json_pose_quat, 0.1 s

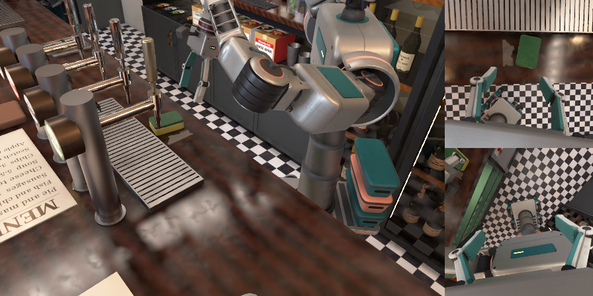R 342 19 351, 0 0 -100, 0 -100 0, 144. L 523 241 123, 28 19 -94, 55 -84 0, 95. Camera 338 1171 649, 8 -78 -62, -100 -10 0
{"right": {"position": [0.342, 0.019, 0.351], "rotation": [0.001, -1.000, 0.001, 0.000], "gripper": 0.144}, "left": {"position": [0.523, 0.241, 0.123], "rotation": [0.051, -0.944, -0.280, -0.165], "gripper": 0.095}}

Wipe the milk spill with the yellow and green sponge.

{"done": true}
